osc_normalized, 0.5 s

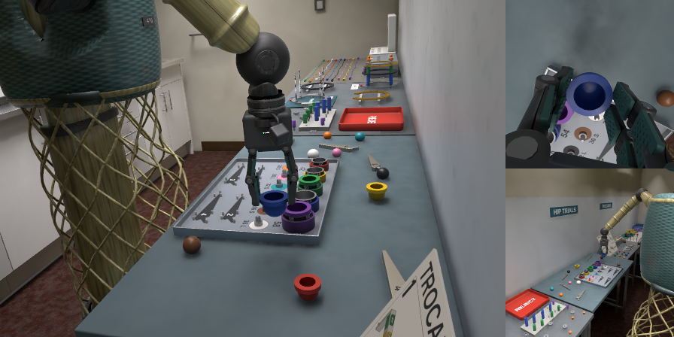R 701 -474 125, 0 0 -100, -97 -26 0, 50. Base. Camera 919 -1125 431, -34 87 -35, 94 33 -9

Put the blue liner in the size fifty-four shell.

[0.066, 0.710, -0.038, 0.000, 0.000, 0.000, 0.27, 0.000, 0.000, 0.000]
